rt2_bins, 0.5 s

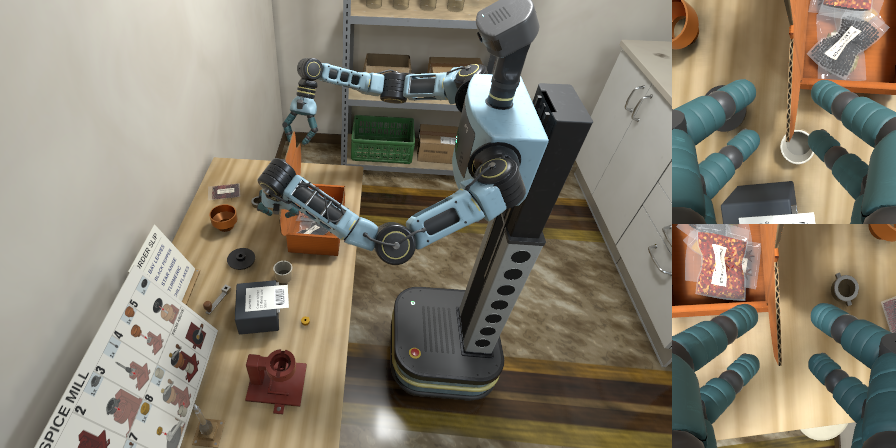R 607 -170 1035, 14 48 -87, 99 -7 12, 31, tips 19 -23 131, 19 24 131, -19 25 131, -19 -25 131. L 609 164 1035, 14 -48 -86, -99 -6 -12, 33, tips 19 24 131, 19 -25 131, -19 -25 131, -19 25 131. Base. Camera 375 1048 1862, 6 -71 -70, -100 -9 0

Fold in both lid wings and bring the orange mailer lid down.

0 128 135 115 128 128 128 227 128 134 128 128 122 128 128 123 128 128 133 128 128 121 114 128 129 128 220 128 122 128 128 133 128 128 133 128 128 123 128 128 128 128
